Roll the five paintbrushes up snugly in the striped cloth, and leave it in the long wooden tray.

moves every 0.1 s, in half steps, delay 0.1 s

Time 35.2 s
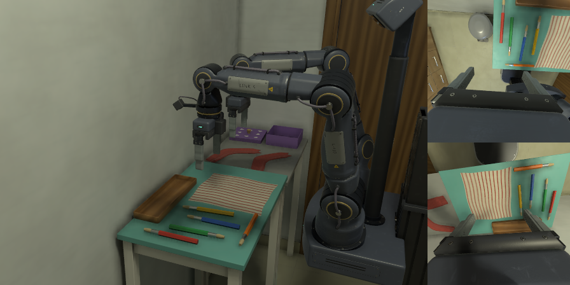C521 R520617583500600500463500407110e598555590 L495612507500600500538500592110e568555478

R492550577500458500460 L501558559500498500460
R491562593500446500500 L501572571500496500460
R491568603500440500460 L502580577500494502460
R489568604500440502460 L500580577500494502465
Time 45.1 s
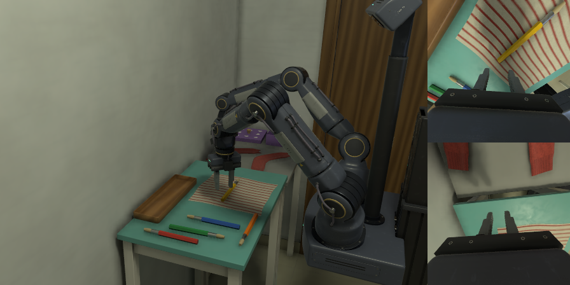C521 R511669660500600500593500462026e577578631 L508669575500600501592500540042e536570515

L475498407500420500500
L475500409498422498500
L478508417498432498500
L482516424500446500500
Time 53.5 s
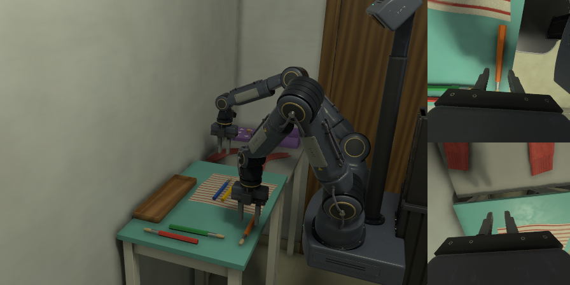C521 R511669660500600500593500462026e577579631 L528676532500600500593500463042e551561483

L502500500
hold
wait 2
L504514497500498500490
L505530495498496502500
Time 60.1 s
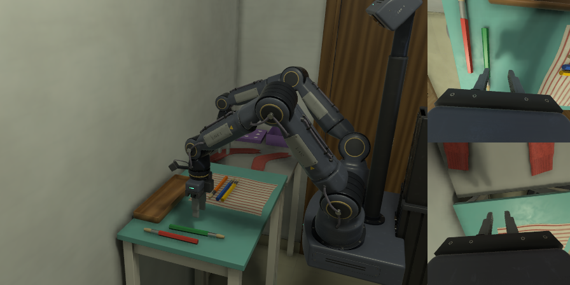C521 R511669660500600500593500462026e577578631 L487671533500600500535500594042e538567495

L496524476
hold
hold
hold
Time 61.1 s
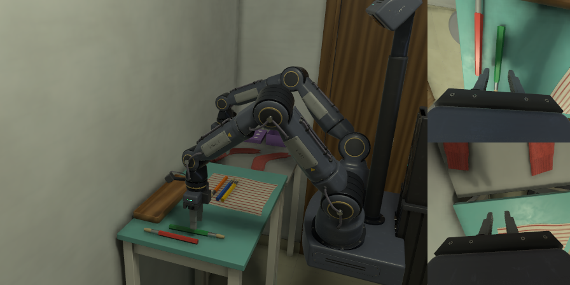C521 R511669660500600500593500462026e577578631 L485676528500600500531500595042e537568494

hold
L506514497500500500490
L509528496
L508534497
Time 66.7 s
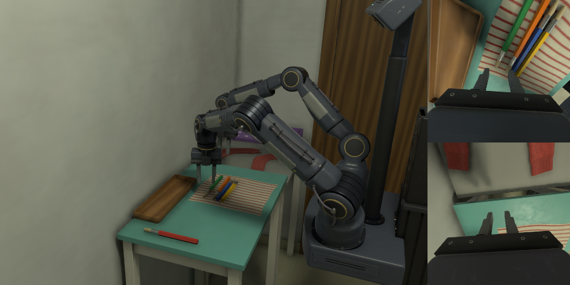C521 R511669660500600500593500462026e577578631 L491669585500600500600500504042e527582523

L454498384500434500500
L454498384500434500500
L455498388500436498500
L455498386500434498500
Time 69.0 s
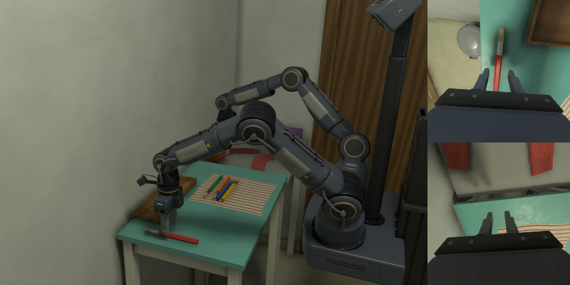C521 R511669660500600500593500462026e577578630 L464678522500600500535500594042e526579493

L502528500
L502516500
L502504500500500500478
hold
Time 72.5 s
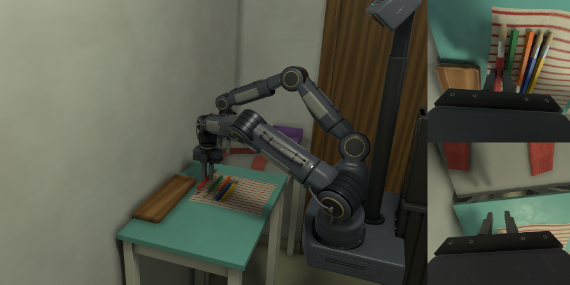C521 R511669660500600500593500462026e577578631 L494677611501600500593499463016e526598542

hold
L499514496
L501530494500502502500
L505530493
L509518492
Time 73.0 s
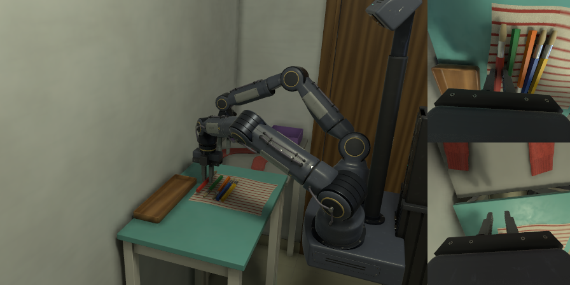C521 R511669660500600500593500462026e577578631 L493681611500600500593500462016e525599542

L515510491
L518504488500500500510
L513500494500500500506
L506498497
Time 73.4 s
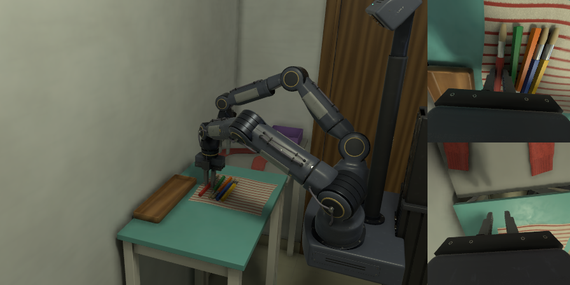C521 R511669660500600500593500462026e577578631 L496684609500600500592500462016e525598541

hold
hold
hold
hold
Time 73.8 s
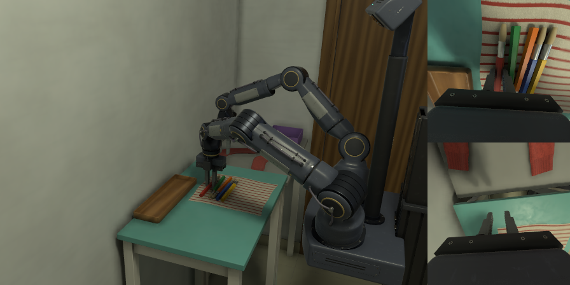C521 R511669660500600500593500462026e577578631 L497684609500600500592500462016e525598541

L502498498
R501498494 L502492498
R494498477 L502466498
R484498456 L496440491502500500504
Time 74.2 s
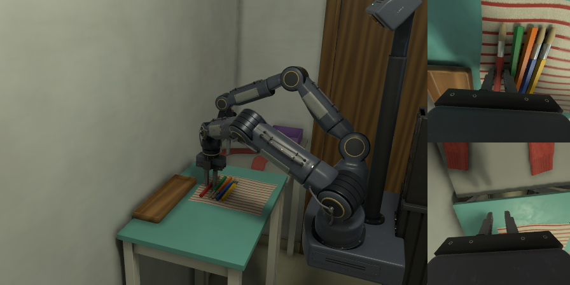C521 R511669660500600500592500462026e577578630 L497682609500600499592500462022e525598541

R474498436 L477438462
R467502421 L454452427
R469510422 L443480411
R475522433 L443502411
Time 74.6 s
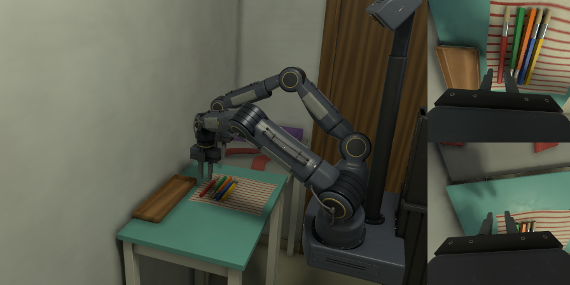C521 R504670646500600500593500462026e574578625 L490671599500600500592500462026e525591533

R483530454 L457522431
R491534471 L471530453
R497522486 L485522476
L497508492
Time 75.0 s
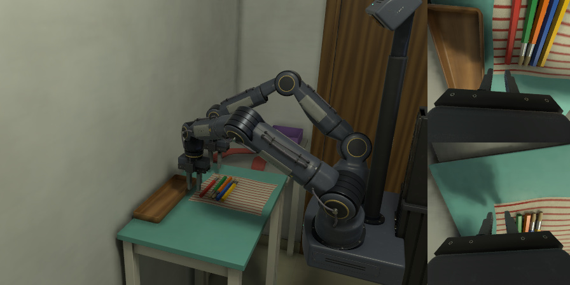C521 R501676637500600500593500462026e569580621 L481676586500600500592500462026e521591523

hold
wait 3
L502498502
hold
hold
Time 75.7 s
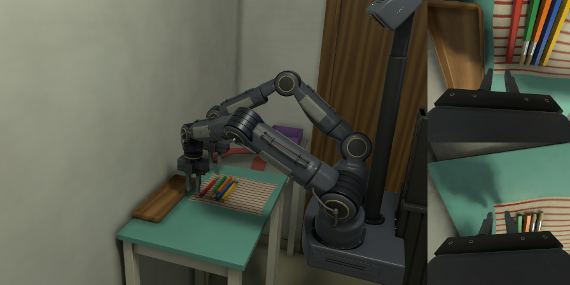C521 R501677637500600500593500462026e569580621 L480677585500600500592500462026e520591523

hold
R504514499500498500500
R506528497 L502502500
R508530497 L504518499498498500500
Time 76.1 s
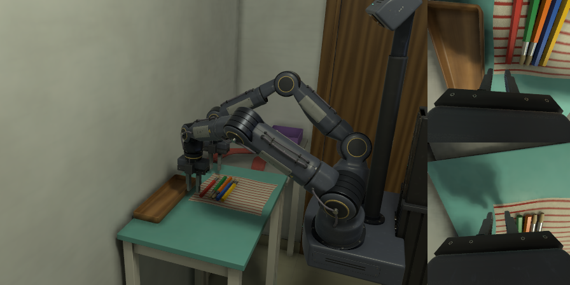C521 R501679637500600500593500463026e568581621 L481677586500600500592500462026e520591523

R506524497498500500500 L506536497
R504520499 L504538497e488524502
R502518500500500500495 L502530498500500500495
R504512499 L506518497
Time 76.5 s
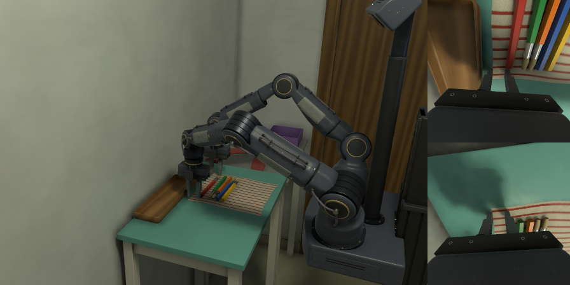C521 R502684636500600499593500463026e567583622 L481684585500600499593500463026e519594524

R506506497500500500490 L506506497500500500491
R508506497 L508506497500500500500
R509506496500500500490 L508506497500500500493
R510506498500500500494 L509506496
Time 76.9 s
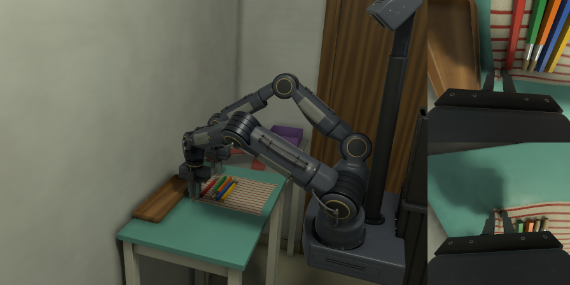C521 R502684636500600500593500463016e567583622 L482684585500600500593500463011e519594523

R510506498500500498492 L509506494500500500495
R511506496500500500495 L511506494500500498495
R513506495500500500500 L511506494
R511506496 L511506494
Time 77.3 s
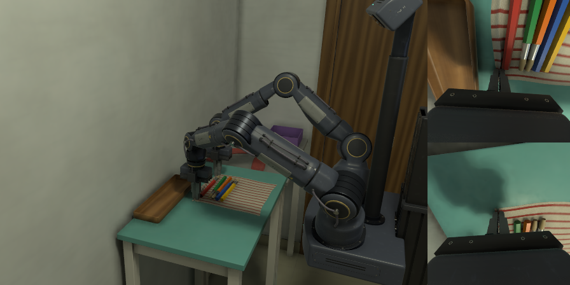C521 R504684636499600500593501463002e568582622 L483684585500600500593500463002e519593523

hold
hold
L504506497
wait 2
R511488496 L511488494
R519470494 L517470493
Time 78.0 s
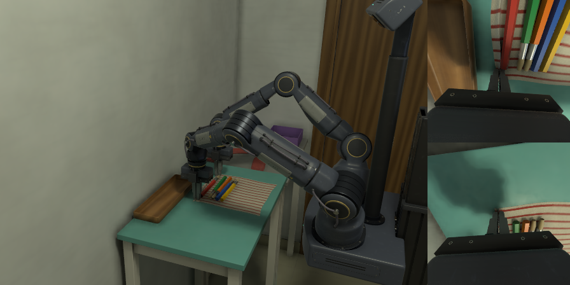C521 R504684635499600500593501463002e568582622 L484684584500600500593500463002e519593522

R523456492 L521458492
R524458489 L526458489
R528464489 L530462486
R532468488 L532468488
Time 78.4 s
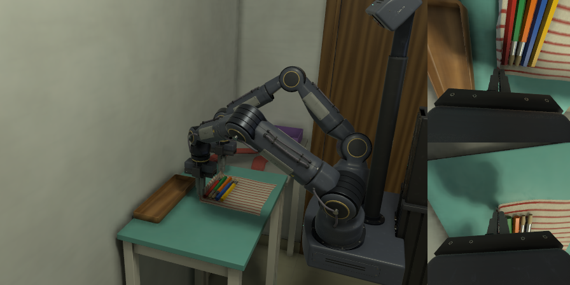C521 R509677634500600500593500463002e574576621 L488677583500600500593500463002e522587519

R536472485 L536474485
R540478484e526474489 L540478484
R541484482 L541482482
R541488482 L541488482
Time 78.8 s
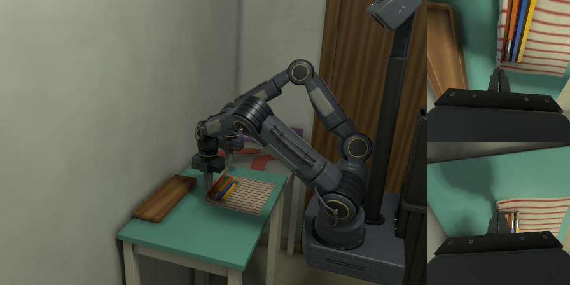C521 R516672631500600500593500463002e581569619 L495672580500600500593500463002e526580515

R544498484 L541498482
R542508484 L542508484
R540516484 L540516484
R538520485 L538520485
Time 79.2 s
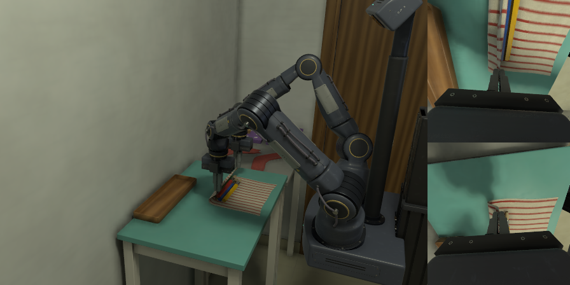C521 R525671627500600500593500463002e587565618 L504671576500600500593500463002e529576511

R540522484 L539522483
R538522485 L538522483
R536522485 L536524485
R532522486500500500510 L532522488500500500510
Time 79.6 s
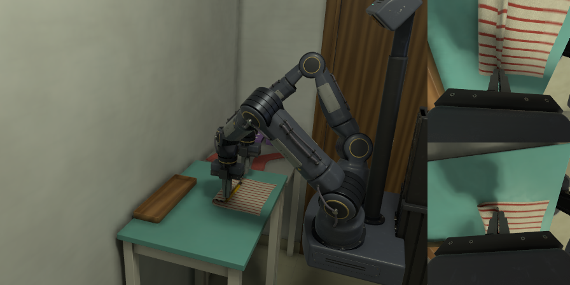C521 R533676624500600500593500463002e589563618 L512676573500600500593500463002e531574510

R521512492 L521512492
R509504496
hold
hold
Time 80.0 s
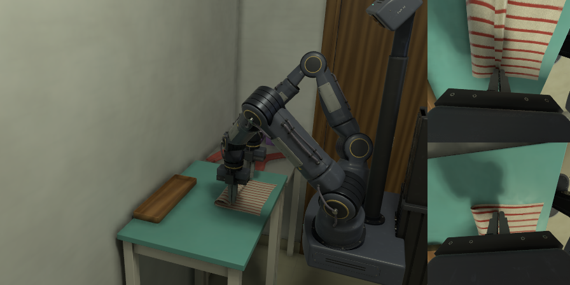C521 R537679622500600500593500463009e590562618 L516679571500600500593500463006e532573510

hold
R506496497500500500514 L508498497500500500514
R526492489 L528494489
R551488478 L551488478
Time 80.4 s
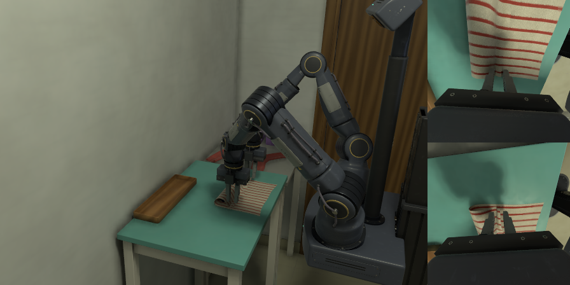C521 R538679622500600500593500463026e590562618 L517679571500600500593500463026e532573510

R571488467 L572488470
R580490459 L581490465
R576494461 L577492465
R560496471 L560494475
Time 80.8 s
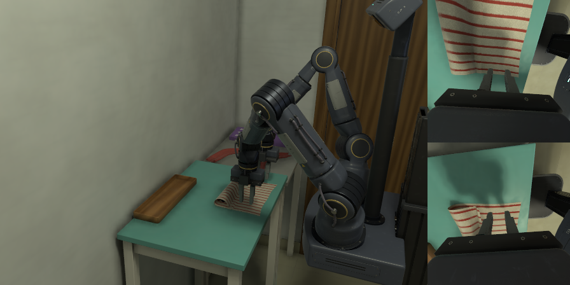C521 R551677615500600500593500463026e601557616 L531677565500600500593500463026e539567507

R536496483 L536498485
R511498494
hold
hold
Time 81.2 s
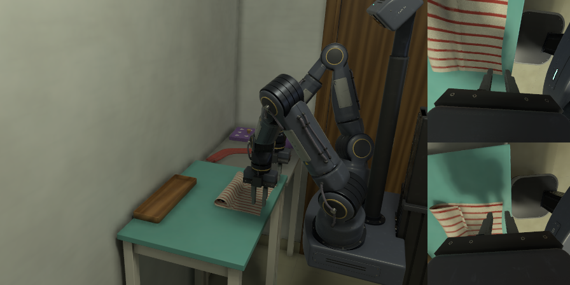C521 R559676611500600500593500463026e606555615 L539676561500600500593500463026e542564505

R500518502 L498518498
R499536504500502500500 L496536499
R499540504e453514490 L496540499e475520521
R500530502502500500495e464512490 L500532498500500500495e481518516
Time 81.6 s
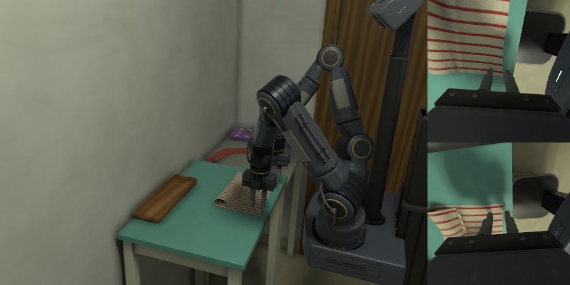C521 R559681612500600500593500462026e602556615 L538681561500600500593500463026e540565507

R500516498e479508496 L500518498
R498504500500500500490e490504500 L498504500500500502490
R496504501 L496504501
R496504503500500500494 L494504501500500500490
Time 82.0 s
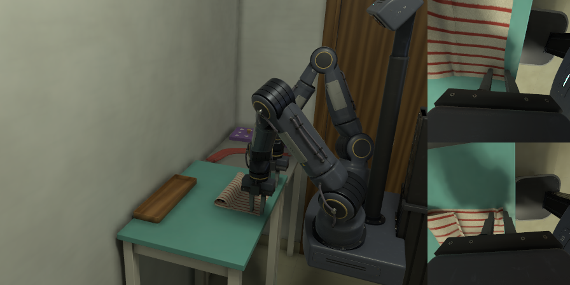C521 R559684612500600500593500463016e597558614 L538684561500600500593500463026e538567509

R496504503 L494504501500500498493
R496504501500500500495 L494504501500500500492
R492504503500500500495 L492504501500500500495
R492504503 L490504502
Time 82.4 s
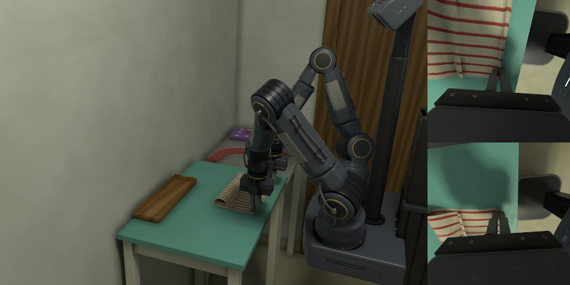C521 R557684613500600500593500463003e596558614 L536684562500600500593500463007e537568509

R494504503
hold
hold
R492478503 L492478501500500500490
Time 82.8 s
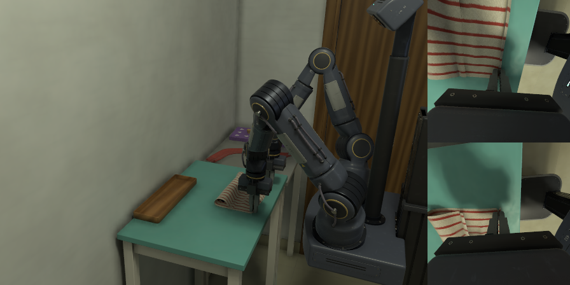C521 R556684613500600500593500463003e596558614 L535684562500600500593500463004e537568509

R483452507 L483452505
R474434511 L473436509
R464434515 L464436513
R453444519 L453444519
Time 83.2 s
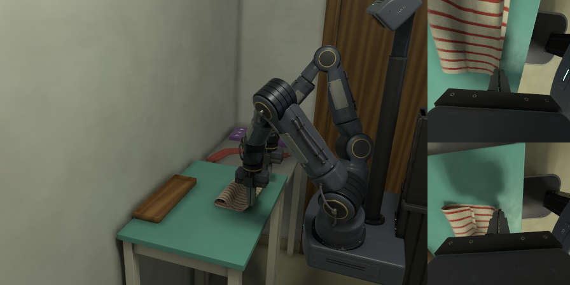C521 R552676615500600500593500463002e602556615 L531676564500600500593500463002e539566505

R443454523 L443454523
R436468526 L437468524
R432484529 L434484526
R430504529 L430502527
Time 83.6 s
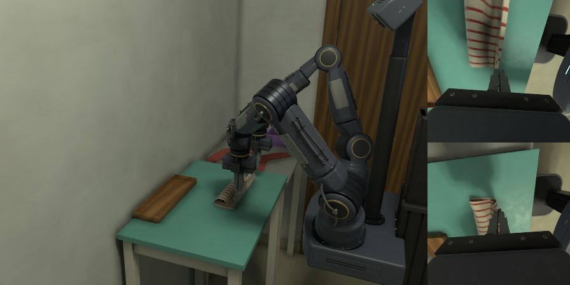C521 R540666620500600500593500463002e600557616 L520666569501600500593499463002e538567504

R434520526 L431518525
R443532523 L441534521
R453542519 L452544517
R468544514 L468544512
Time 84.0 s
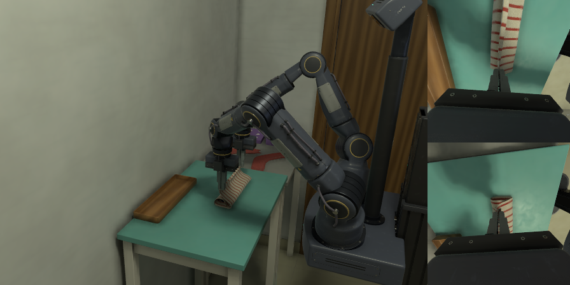C521 R526669625501600500593499463002e588563617 L505669575501600500593499463002e530574510

R481538508 L481538508
R491536504 L489538504
R492536503500500502510 L492536501500500502510
R496522503e481514495 L496522501
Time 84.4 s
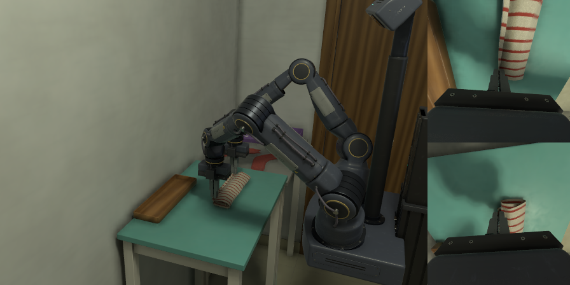C521 R520678628500600500593500463002e580569619 L500679577501600500593499463002e526580514

hold
R502498498500500500500
hold
hold
